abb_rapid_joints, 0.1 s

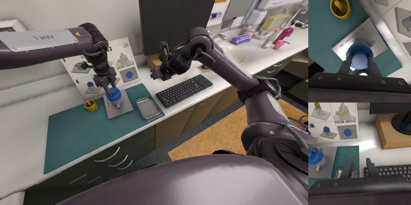R joints 68 50 -47 119 -84 -33 -52, 561 -159 203, 68 18 -71, 25 -97 0, 36. L joints 116 10 -124 70 -72 34 -155, 584 90 131, 0 0 -100, 84 -54 0, 43. Torso joints 708. Base. Camera 128 -22 547, 59 -17 -79, -28 -96 0
T_ROB_R: MoveAbsJ [67.5,50.4,-47.3,118.6,-84.4,-33.0,-52.3], vmax, fine, tool0;
T_ROB_R: g_MoveTo 35.8;
T_ROB_L: MoveAbsJ [116.4,10.0,-124.1,69.9,-71.6,33.9,-154.8], vmax, fine, tool0;
T_ROB_L: g_MoveTo 42.7;
Set_torso [708.5];
Set_base [0.0,0.0,0.0];

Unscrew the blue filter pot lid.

T_ROB_R: MoveAbsJ [67.5,50.4,-47.3,118.5,-84.4,-33.0,-52.4], vmax, fine, tool0;
T_ROB_L: MoveAbsJ [115.0,10.5,-121.7,69.0,-73.7,31.7,-142.6], vmax, fine, tool0;
T_ROB_L: g_MoveTo 32.9;
Set_base [0.0,-0.1,0.0];
